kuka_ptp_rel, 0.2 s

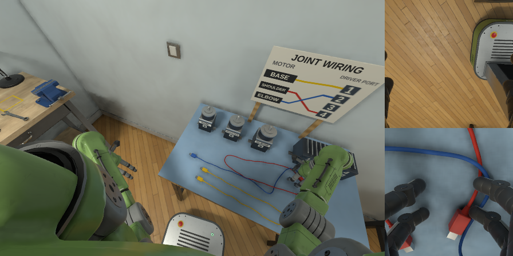R joints 32 -3 58 38 39 -113 33, 477 -429 18, 3 3 -100, 89 -46 1, 49, tips 18 -31 146, 18 34 147, -18 31 146, -18 -31 146. L joints 53 -48 77 78 51 -136 88, 254 432 85, 0 0 -100, 0 -100 0, 126, tips 18 74 147, 18 -74 147, -18 -74 147, -18 74 147. Torso joints 788. Base. Camera 102 21 776, 57 16 -81, 26 -96 0

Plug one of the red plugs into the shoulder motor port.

R: PTP_REL {A1 3.20, A2 0.59, A3 0.14, A4 -1.14, A5 5.87, A6 -0.03, A7 -2.09}
R: GRIP(50.5)
R: SET_index({index_x 0.0, index_y -1.0, index_z 0.1})
L: PTP_REL {A1 0.11, A2 0.10, A3 -0.04, A4 -0.08, A5 0.03, A6 0.01, A7 -0.10}
